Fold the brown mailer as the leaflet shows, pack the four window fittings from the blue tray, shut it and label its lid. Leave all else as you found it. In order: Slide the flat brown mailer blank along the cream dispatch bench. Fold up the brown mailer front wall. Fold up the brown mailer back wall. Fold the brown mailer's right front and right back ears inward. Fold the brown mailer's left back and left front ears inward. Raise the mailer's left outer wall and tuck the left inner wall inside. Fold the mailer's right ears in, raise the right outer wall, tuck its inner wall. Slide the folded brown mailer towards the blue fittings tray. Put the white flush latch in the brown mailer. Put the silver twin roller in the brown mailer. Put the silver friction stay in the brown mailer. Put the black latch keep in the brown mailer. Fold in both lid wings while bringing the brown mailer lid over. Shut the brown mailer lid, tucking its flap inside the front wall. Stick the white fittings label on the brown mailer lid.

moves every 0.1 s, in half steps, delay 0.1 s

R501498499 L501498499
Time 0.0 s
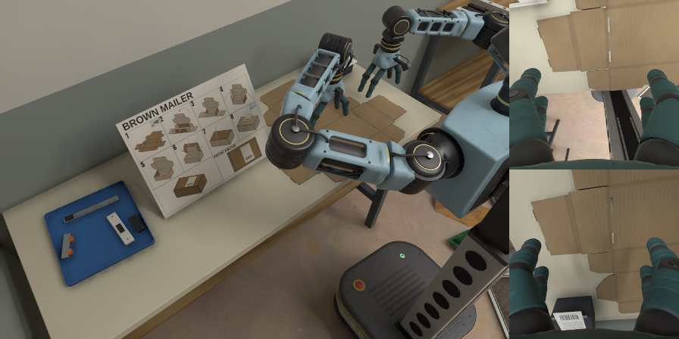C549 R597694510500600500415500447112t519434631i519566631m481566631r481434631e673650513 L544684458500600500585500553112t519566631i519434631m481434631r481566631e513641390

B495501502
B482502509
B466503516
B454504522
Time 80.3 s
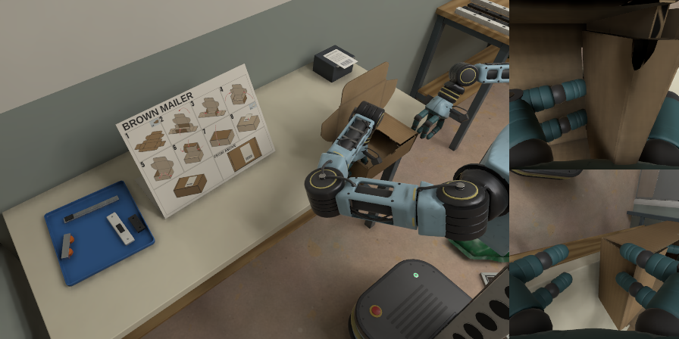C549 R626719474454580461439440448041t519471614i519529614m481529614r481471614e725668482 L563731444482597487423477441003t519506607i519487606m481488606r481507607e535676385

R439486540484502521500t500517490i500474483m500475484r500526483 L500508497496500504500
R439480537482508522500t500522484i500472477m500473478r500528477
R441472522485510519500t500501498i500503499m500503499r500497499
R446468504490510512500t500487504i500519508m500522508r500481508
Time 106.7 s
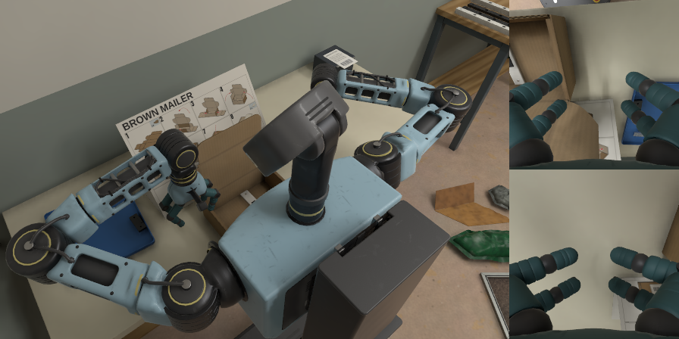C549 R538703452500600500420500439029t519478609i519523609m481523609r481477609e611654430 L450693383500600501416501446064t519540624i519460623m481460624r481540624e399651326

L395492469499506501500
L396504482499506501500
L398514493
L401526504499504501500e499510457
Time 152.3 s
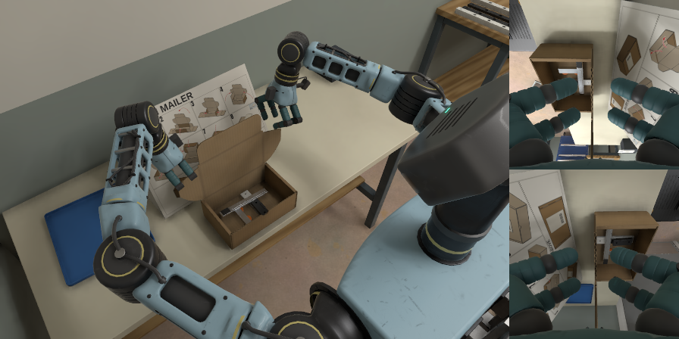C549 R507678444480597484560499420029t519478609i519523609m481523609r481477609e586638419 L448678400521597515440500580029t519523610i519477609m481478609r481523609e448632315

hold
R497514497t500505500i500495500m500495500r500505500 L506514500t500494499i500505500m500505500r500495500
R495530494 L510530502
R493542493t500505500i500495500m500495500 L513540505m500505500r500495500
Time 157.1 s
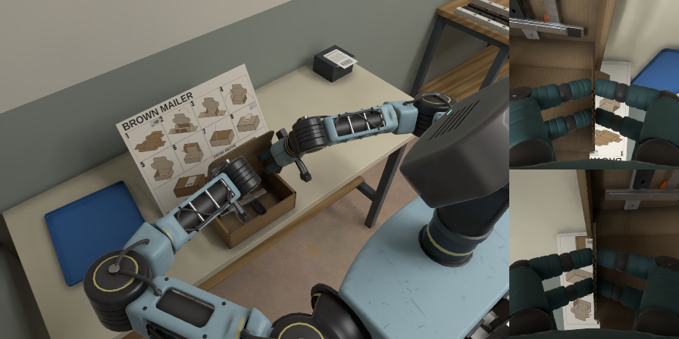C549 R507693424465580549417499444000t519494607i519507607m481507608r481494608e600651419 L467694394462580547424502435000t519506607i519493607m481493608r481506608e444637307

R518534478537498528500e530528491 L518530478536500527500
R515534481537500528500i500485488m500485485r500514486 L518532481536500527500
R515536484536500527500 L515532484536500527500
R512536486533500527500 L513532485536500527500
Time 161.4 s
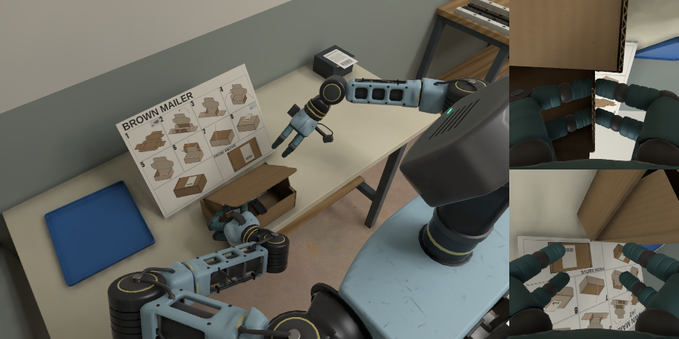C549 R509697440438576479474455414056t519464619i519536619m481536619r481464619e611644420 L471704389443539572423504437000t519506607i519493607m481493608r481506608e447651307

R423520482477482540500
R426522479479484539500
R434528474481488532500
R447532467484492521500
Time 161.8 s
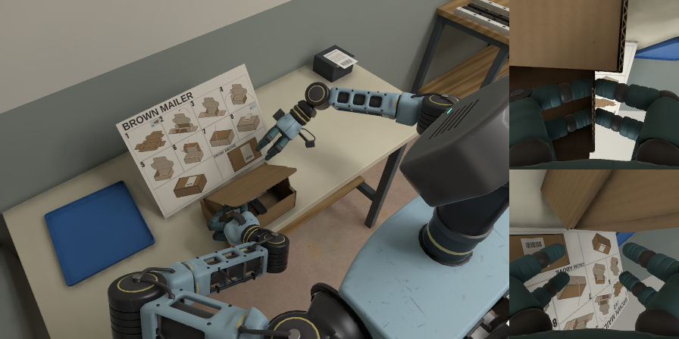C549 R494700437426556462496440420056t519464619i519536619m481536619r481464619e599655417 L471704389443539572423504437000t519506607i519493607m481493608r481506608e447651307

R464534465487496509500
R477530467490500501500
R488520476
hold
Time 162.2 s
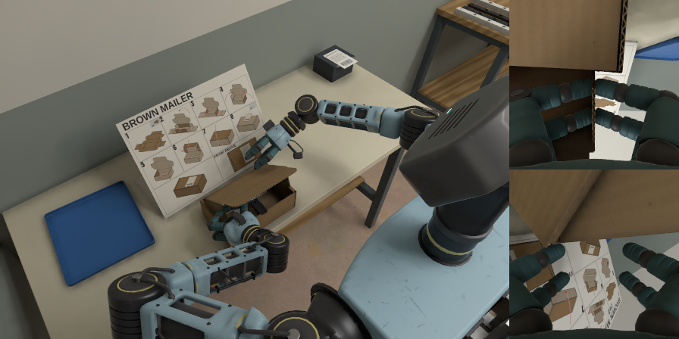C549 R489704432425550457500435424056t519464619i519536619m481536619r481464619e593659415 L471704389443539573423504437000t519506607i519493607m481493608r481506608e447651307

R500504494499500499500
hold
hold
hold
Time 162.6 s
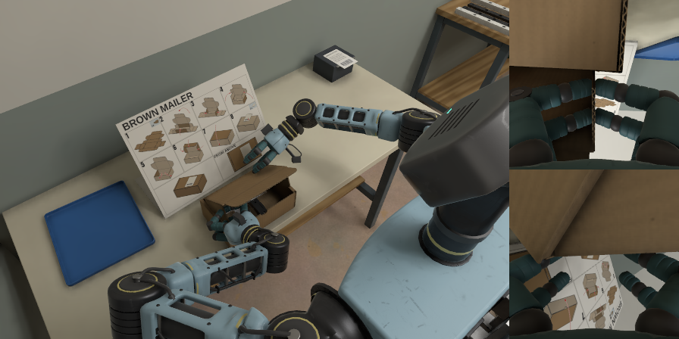C549 R489705431425550457499434425056t519464619i519536619m481536619r481464619e593660415 L471704389443539573423504437000t519506607i519493607m481493608r481506608e447651307

L501500499t500495498i500507495m500509493r500492493
Lt500500499i500500499m500501500r500501500
Lt500502500i500498500m500498500r500502500
L501500499t500504500i500496500m500496500r500504500
Lt500511500i500490500m500489499r500510499
L504498496t500518501i500482502m500481500r500519500
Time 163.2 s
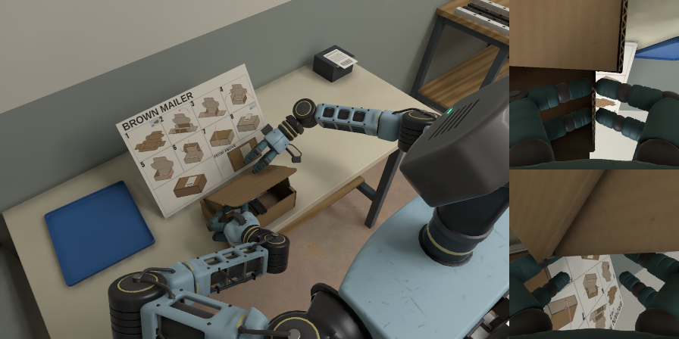C549 R489705431425550457499434425056t519464619i519536619m481536619r481464619e593660415 L471704389443538573423504437006t519511608i519489608m481489608r481511608e447651307

L513488482t500520501i500486502m500485501r500516501
L525480468t500512501m500491501r500509501
L533474456t500503501
L533474450500500500500t500500501i500499500
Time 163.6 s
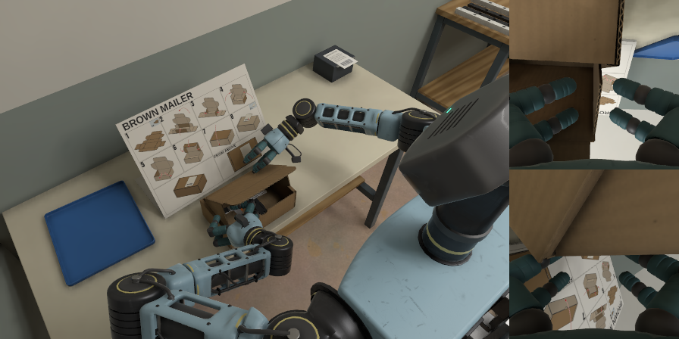C549 R489705431425550457499434425056t519464619i519536619m481536619r481464619e593660415 L475702385443538573422504437034t519525609i519475609m481475609r481525609e447651306

L506484445494500497500e487488471
L472498441488500493500e472470441
L436512431481500488500e462454404
R500498497503500500500 L416518419475502482500
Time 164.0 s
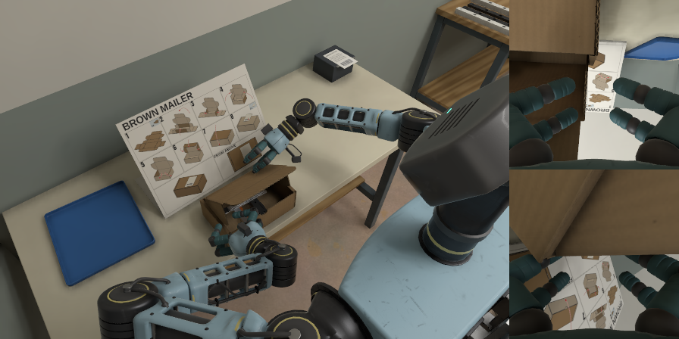C549 R489705431425550457499434425057t519464619i519537619m481536619r481464619e593660415 L472701376445544571422503437034t519525610i519475609m481475609r481525609e443648298

R500498494508500506500 L419516414471502478500
R503500492518502513500e523504504 L438510416468502475500
R506502489526502519500 L471502431464500473500
R509504489529502522500 L502496446461502470500
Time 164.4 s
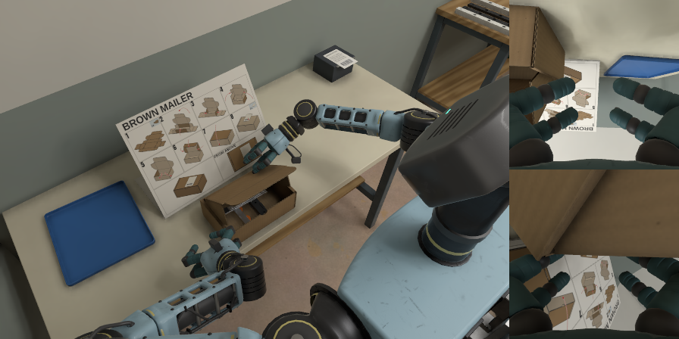C549 R489705430422549461502440420057t519464619i519537619m481536619r481464619e596660415 L461704362453563562422503438034t519525610i519475609m481475609r481525609e440639276

R509506489533500524500i500500501 L524490461460502469500
R510508488535500525500 L538490473459502470500
R510510488536500527500 L555490495459502470500
R510510488536500527500 L572492518459502470500e494470596
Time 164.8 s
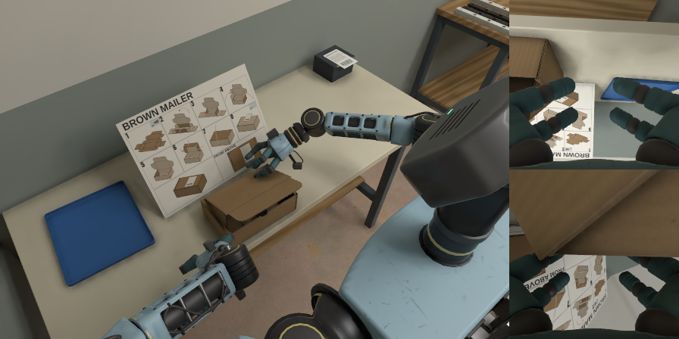C549 R490706429416544470509456411057t519464619i519537619m481536619r481464619e604663414 L466703356465582546422502438034t519525610i519475609m481475609r481525609e440635274

R509510489535500525500 L586492540459502470500
R507510490532498522500 L594492554460502472500
R506510492522498515500 L603494563460504472500
Re507514493 L609496567463504472500e537494646
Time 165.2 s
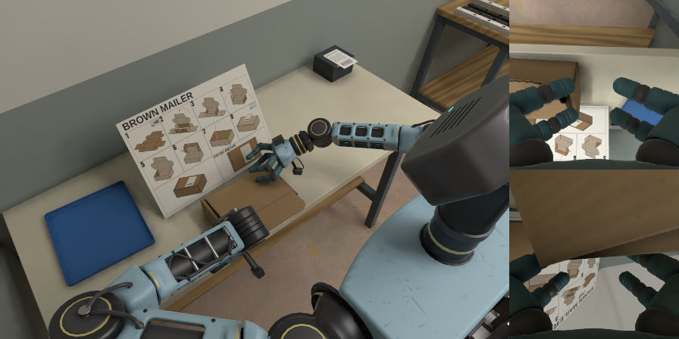C549 R491707428411538476514473405057t519464619i519537619m481536619r481464619e608667411 L481702364480595526421500438034t519525610i519475609m481475609r481525609e441631296

L614498572468504475500e550502642
L615502576474502478500e560508635
R503502497 L615504579478502482500
Ri500499500 L612508579484502485500
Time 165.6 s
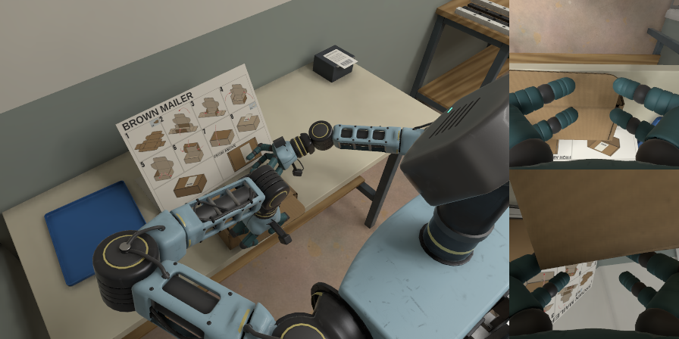C549 R491707428410537477514474404057t519464619i519537619m481536619r481464619e608668411 L499703376493599509420500439034t519525610i519475609m481475609r481525609e450632318

L608512577485502487500
L599520571488500490500
L572538551492500491500
L540558528
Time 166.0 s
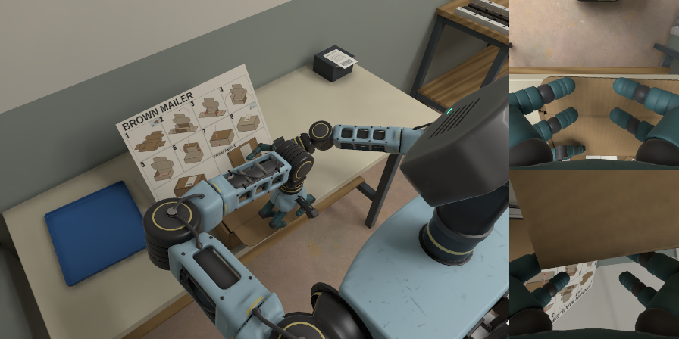C549 R491707428410537477514474404057t519464619i519537619m481536619r481464619e609668411 L516706388499600500420499440034t519525610i519475609m481475609r481525609e464637334

Ri500499499 L512572510e519532512
L500578500
L497576500
L496578498r500501501
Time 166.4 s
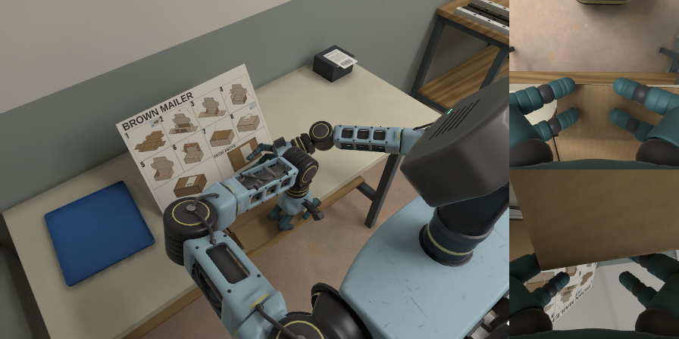C549 R491707428410537477514475404056t519464619i519536619m481536619r481464619e609668411 L518717389500600500420500440034t519525610i519475609m481477607r481524608e467642336

L493576501m500498503
L491568503r500502502
L491550503m500496504
Lm500497504r500502503
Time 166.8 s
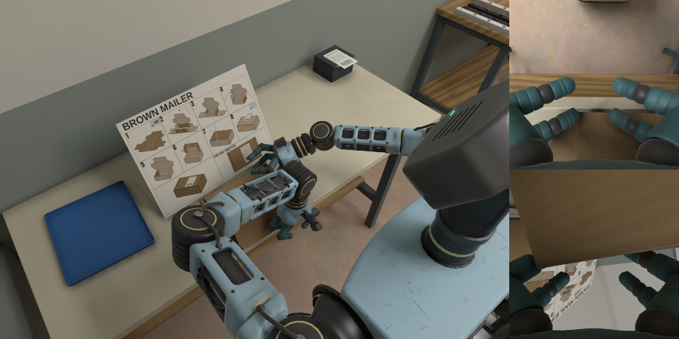C549 R491707428410537477514475404056t519464619i519536618m481536619r481464619e609668411 L518727389500600501420500440034t519525610i519475609m481477608r481524609e469647336

Lm500497503
Lm500498502
hold
Ri500500501 Lr500501501
R499500499496500496500 L496494498m500500499
R496498501482500487500 L497480497m500501498
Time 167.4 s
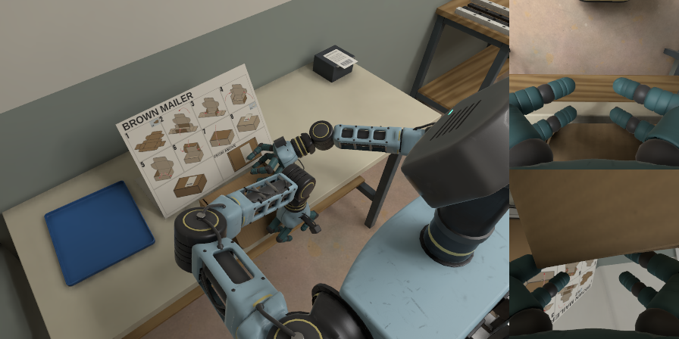C549 R491707428410537477514474404056t519464619i519536619m481536619r481464619e608668411 L518729390500600500420500440034t519525610i519475609m481473612r481525610e469648336

R493494504471500478500e470470517 L497464497m500502498
R491492508464500473500e461464520 L496454496
R493490507461500470500t500501500 L497450497r500500499
R493490507461500470500 L497450497m500501499
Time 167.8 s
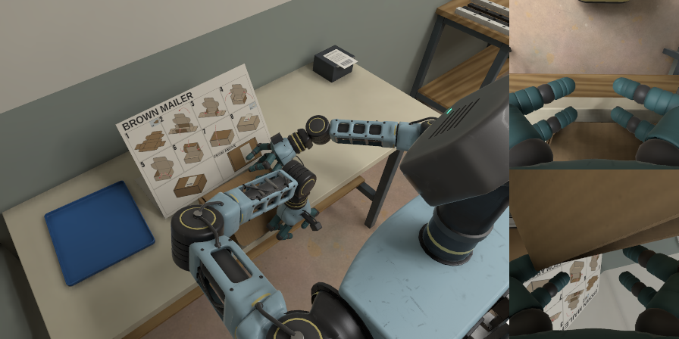C549 R490706429415543470510458410058t519462619i519536619m481536619r481464619e603663414 L518724389500600500420500440034t519525610i519475609m481474610r481526611e468645336

R493492507461500470500 L494452500r500499499
R490494507464500470500 L493456501m500501499r500499499
R491494505467500473500t500503499 L491460505m500501499
R493494504471500478500 L488464511
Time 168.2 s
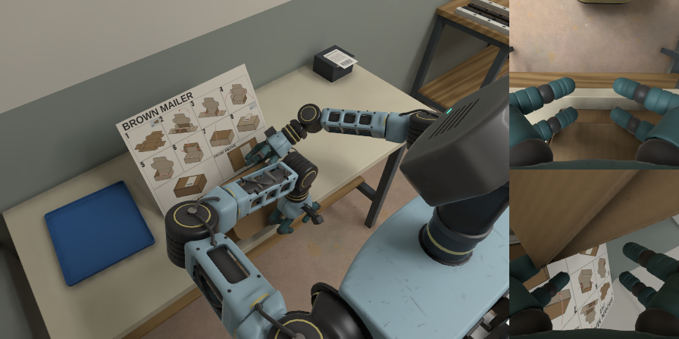C549 R489706431423549460502439421058t519462619i519536619m481536619r481464619e595660415 L518716389500600500420500440034t519525610i519475609m481475609r481526610e466642335

R496496501479502484500 L484472515r500499499
R499496499488502490500t500504499 L479478522
L475486526
L474492527e508490509
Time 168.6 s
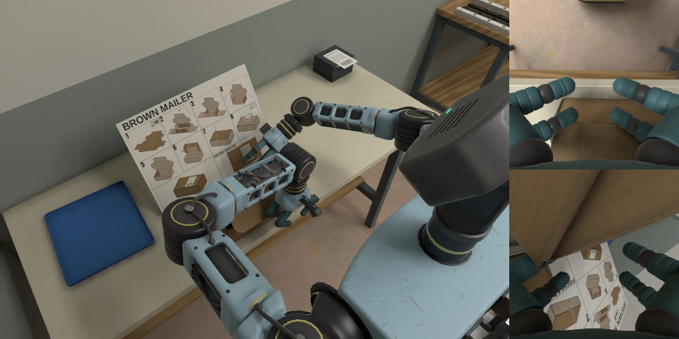C549 R488706432427551455496431428058t518462619i519536619m481536619r481464619e590659415 L516712392500600500420500440034t519525610i519475609m481475609r481525609e467640336

R500496494500500500500 L474496527e508496506
R500496494503500503500t500504499 L474498527e508500506
R502498493508500506500t500504499 L478500523e508502506
R505500490515500510500 Lm500501500
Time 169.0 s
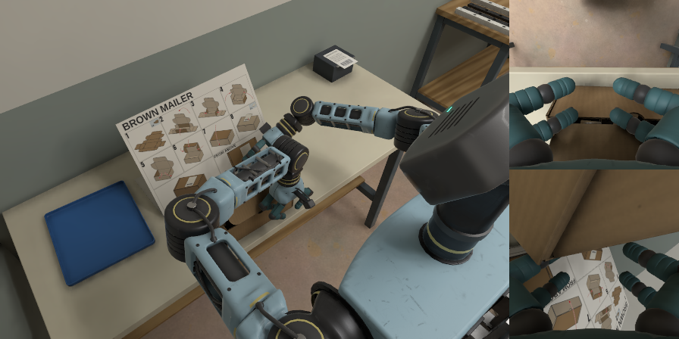C549 R488705432427551455497431428057t518463619i519536619m481536619r481464619e591658415 L512711397500600500420500440034t519525610i519475609m481475609r481525609e468640337

R506500489519500515500 L491500508
R507500488523500519500 L496498501
R509504486525500518500
R508506485525500518500t501500500 Lr500500501
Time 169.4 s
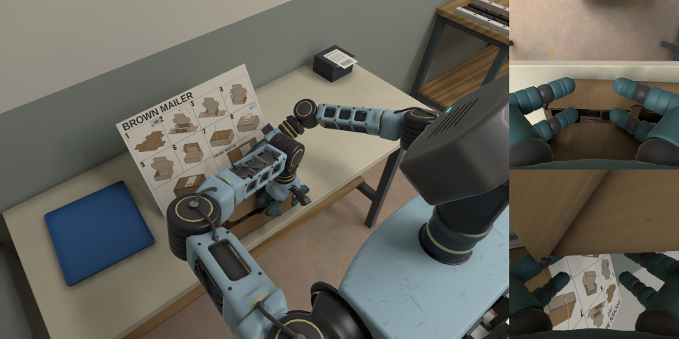C549 R489705431422549460502439421054t518466618i519536619m481536619r481464619e597660415 L511712399500600500420500440034t519525610i519475609m481475610r481525609e468639337

R506504489525500518500t500499501 L499496496
R506504489523500516500t500498501i500501500e526510498 L502496493m500499500
R506506489523500516500 L506492489
R507508488526500519500 L511488482
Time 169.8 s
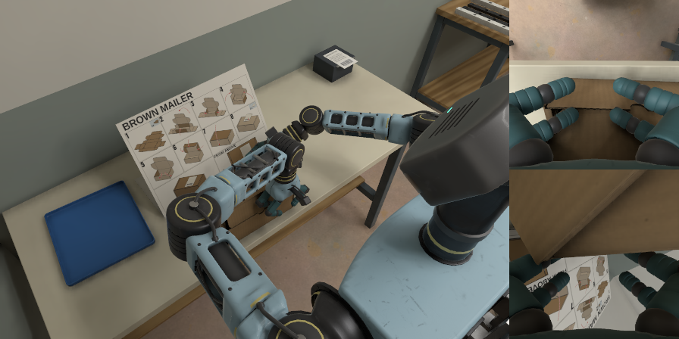C549 R489705430418546467507450414055t519464619i519536619m481536619r481464619e602662414 L511711398500600500420500440034t519525610i519475609m481476609r481525610e468639337

R509508486532498522500 L513478479
R509508486536498527500i500501500 L513468479
R507508488537500528500 L511458482
R507510488537500528500 L506450486
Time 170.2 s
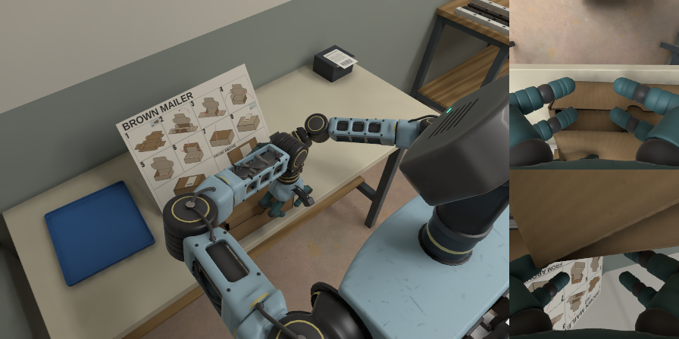C549 R490706429413541474512466407056t519464619i519536619m481536619r481464619e607666412 L513708396500600501420500440034t519525610i519475609m481475609r481525610e466637336

R507510490532500522500 L506448489
R506508492522500515500 L505450490
R503504494 L504460493
hold
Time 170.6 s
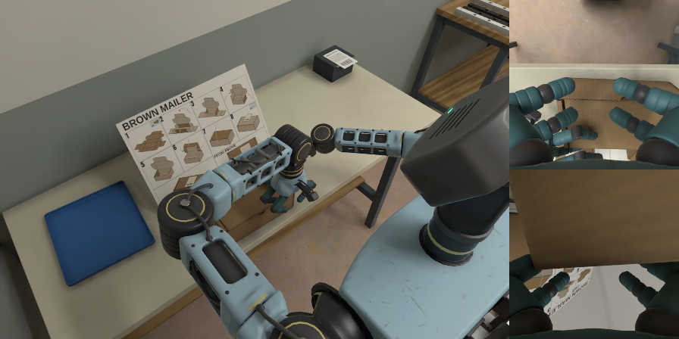C549 R491707428408533480515483403056t519464619i519536619m481536619r481464619e610670409 L514699394500600501420500440034t519525610i519475609m481475609r481525610e465634335

R502502496504500502500 L502490496
R500494497
R499482501
R495468510i500502501
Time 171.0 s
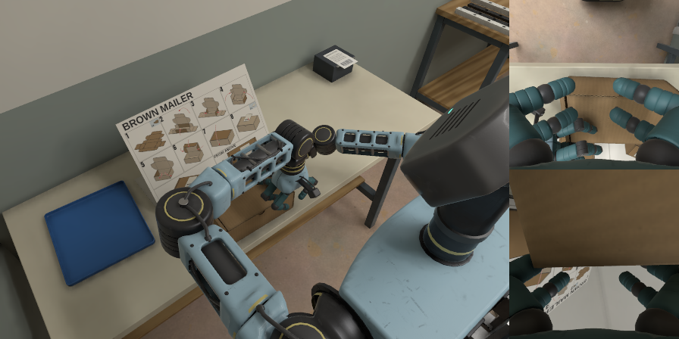C549 R491707428408533480515483403056t519464619i519536619m481536619r481464619e611670409 L514698394500600500420500440034t519525610i519475609m481475609r481525610e465633335

R494464514i500501500
hold
R498488504i500499500
hold
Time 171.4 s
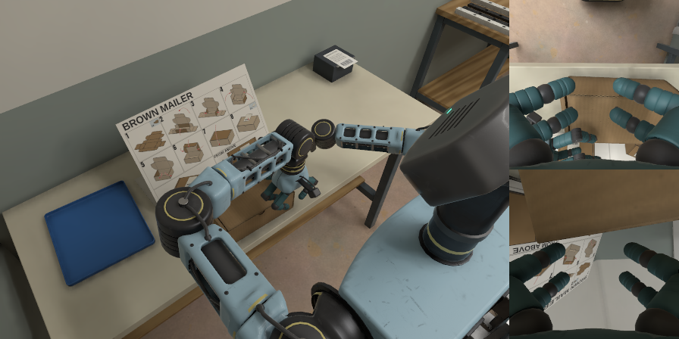C549 R491702430408533480515485402057t519464619i519537619m481536619r481464619e610668410 L515697394500600500420500440034t519525610i519475609m481475609r481525610e465633335

hold
hold
R500498497
hold
hold
R499498496 L497500497
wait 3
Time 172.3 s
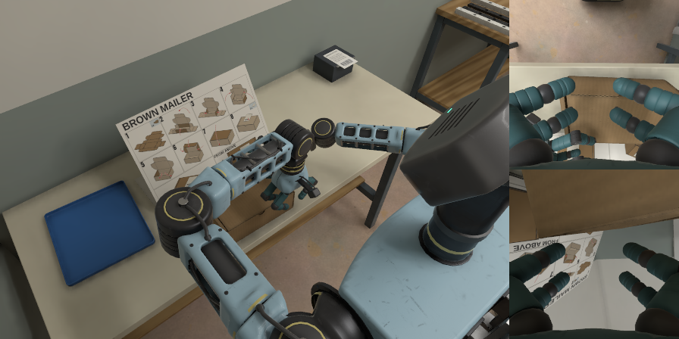C549 R490702430408533480515485402056t519464619i519536619m481536619r481464619e610668410 L514698394500600500420500440034t519525610i519475609m481475609r481525610e465633335

L500498497
hold
Rt500499500
Rt500495504i500504504m500504504r500496504
Rt500486510i500514510m500514510r500486510
Rt500480512i500519512m500519512r500481512
Rt500476508i500522509m500522509r500478509
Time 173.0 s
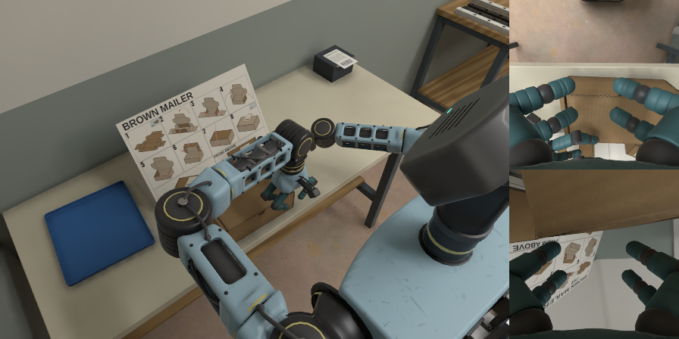C549 R490702430408533480515485402080t519451628i519547627m481547627r481453627e610668410 L514697394500600500420500440034t519525610i519475609m481475609r481525610e465633335

Rt500484503i500516505
Rt500491500i500512501m500512501r500488501
hold
hold
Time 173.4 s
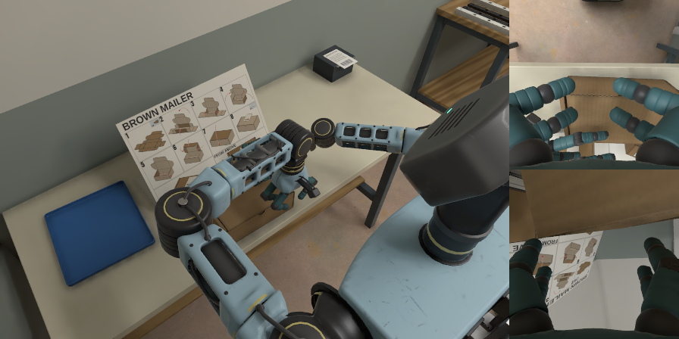C549 R490702430408533480515485402112t519434631i519565632m481565631r481435631e610668410 L514697394500600500420500440034t519525610i519475609m481475609r481525610e465633335

Re495508494
Re493524484
R499498496e490542471
Re484556460
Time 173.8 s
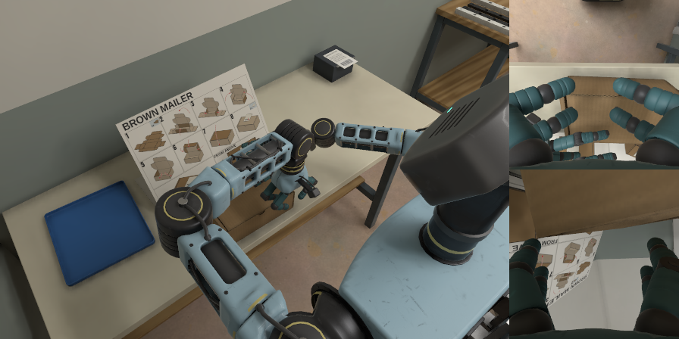C549 R490702430408533480515485402112t519434631i519566631m481566631r481434631e610671408 L514697394500600500420500440034t519525610i519475609m481475609r481525610e465633335

Re478562453
R500500500500500500500e471564445
Re462564439
Re454562436
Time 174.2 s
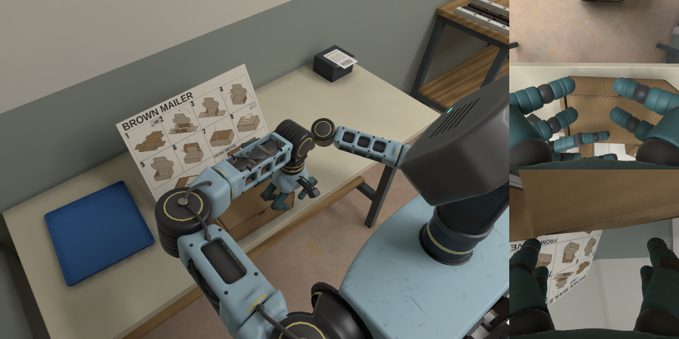C549 R490702430408533480516485403112t519434631i519566631m481566631r481434631e606681400 L514697394500600500420500440034t519525610i519475609m481475609r481525610e465633335

R501500499e457550442
Re469530461
hold
hold
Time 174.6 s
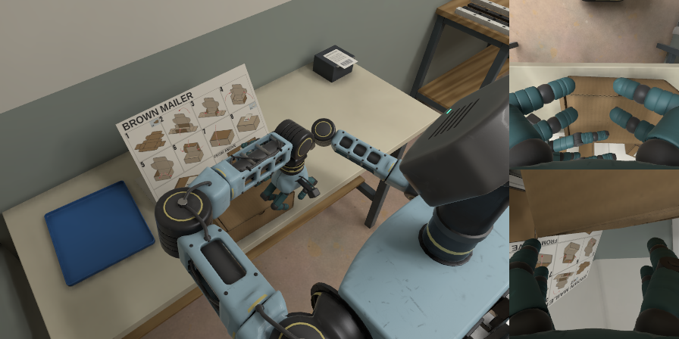C549 R490702430408533480516484402112t519434631i519566631m481566631r481434631e601688393 L514697394500600500420500440034t519525610i519475609m481475609r481525610e465633335

hold
hold
R507480513500502500500t500509500i500490500m500490500r500510500 Lt500497499i500505500m500505500r500497499
R519466529496506501500t500512500i500488500m500488500r500512500
R540468545487514504500t500511500m500489500 Lt500496499r500497499
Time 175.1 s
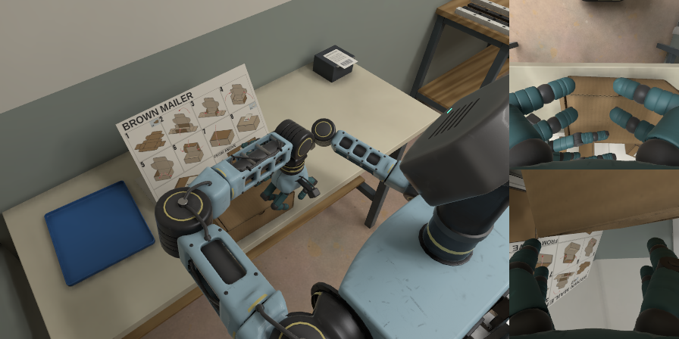C549 R491701431408533480515484402107t519439632i519562632m481562632r481438632e601687393 L514697394500600500420500440031t519524609i519477609m481477609r481524610e465633335

R560484553479524506500t500511499i500490499m500490499r500510499 Lt500498499i500502499m500502499r500497499
R574498556470530509500t500511500i500490500m500489500r500510500 Lt500494497i500508495m500508495r500491495
R579504555469534510500t500511500i500489500m500489500r500511500 L497500497500502500500t500498499i500504498m500504498r500497498
R577506554469534510500t500512500i500489500m500488500r500511500 L482500495500514503500t500495498i500509496m500509496r500492496
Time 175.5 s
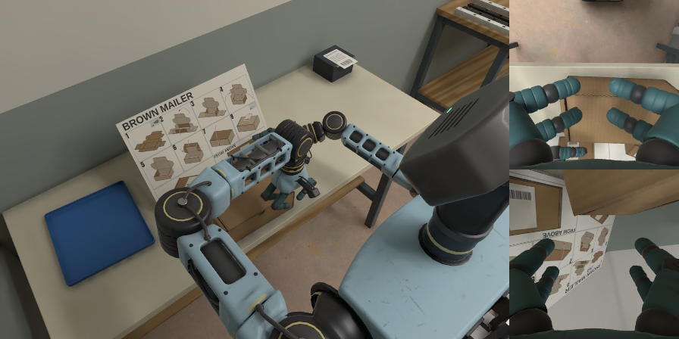C549 R500698440405528489503473404080t519453631i519549631m481549631r481451631e608688392 L514697394500600500420500440020t519519607i519482607m481482607r481518607e465633335

R576508552469534510500t500512500i500489500m500489500r500511500 L465502492500530503500t500501502i500497503m500497503r500502503
R576508552469534510500t500512500i500489500m500489500r500511500 L449502490501540504500i500496503m500496503
R577508554469536510500t500512500i500489500m500488500r500511500 L445504488501546504500r500504503e474492478
R577508554469536510500t500512500i500488500m500488500r500512500 L442504488500546506500i500497501m500497501
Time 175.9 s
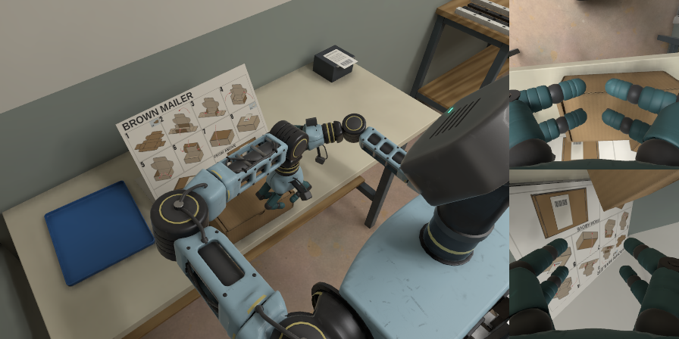C549 R513699450402522503487455412054t519467631i519537632m481537631r481463631e615690387 L509698393499600501412499453020t519519609i519482609m481482609r481518609e462633332

R579508555467536509500t500505500i500488500m500488500r500512500 L445502488500546506500t500501500
R579508555467536509500t500505500i500494500m500494500r500506500 L447502490500546506500
R579508555467536509500i500494500m500494500r500506500 L447502490500546506500
R577506554469536510500t500505499i500494498m500494498r500506498 L447504490503546506500
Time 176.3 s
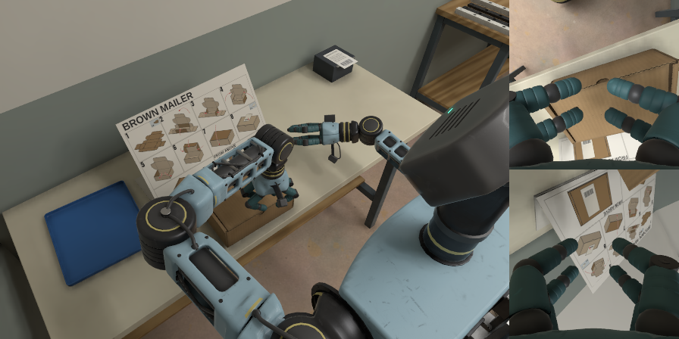C549 R526701459404519519473439426034t519476631i519526632m481525631r481474632e621691383 L500699392496600501402496478023t519520609i519481609m481481609r481519609e458632328

R575506551469534510500t500511497i500483495m500484495r500516495 L447504490503546506500
R573506552469534510500t500500499i500498500m500499500r500502500 L447504490503546506500
R575506553469534510500t500497501i500502501e527492497 L447502490500546506500
R575506553469534510500 L448502488500548506500
